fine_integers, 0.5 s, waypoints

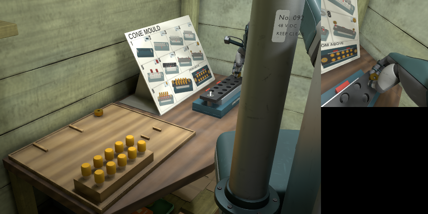R 789 80 85, 6 20 -98, 98 -19 2, 18, tips 12 30 123, 22 60 124, 4 67 125. Base. Camera -421 262 515, 89 8 -44, 10 -100 1
78890,8017,8516,-23199,-19206,-2697,1820,1192,3018,12315,2223,5963,12409,359,6712,12502,0,0,0

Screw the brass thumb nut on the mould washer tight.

78847,7537,8590,-22586,-20707,-1671,910,1599,3200,12255,2202,5911,12406,401,6619,12482,31,0,26
